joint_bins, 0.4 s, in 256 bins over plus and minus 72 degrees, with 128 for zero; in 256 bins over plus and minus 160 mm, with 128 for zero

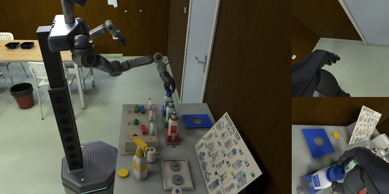R joints -38 58 52 56 -75 -82 64, 620 -172 201, -1 1 -100, 39 -92 -1, 40, tips 15 19 124, 24 74 126, 6 74 126, -10 41 61, -22 40 55. L joints 94 65 -70 107 46 -86 37, 412 501 313, 0 0 -100, -79 -62 0, 96, tips 15 12 123, 21 -106 124, 4 -106 125, -13 -107 122, -28 -104 102. Torso joints 668. Base. Camera 104 -1419 986, 23 82 -53, 96 -27 0

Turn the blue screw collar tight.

125 113 136 162 183 149 28 112 128 128 128 128 128 128 128 128 128 128 128 130 128 128 130 128 128 128 128 128 128 128 255 128 128 128 128 128 128 128 128 128 128 128 128 128 128 128 127 128 128 128
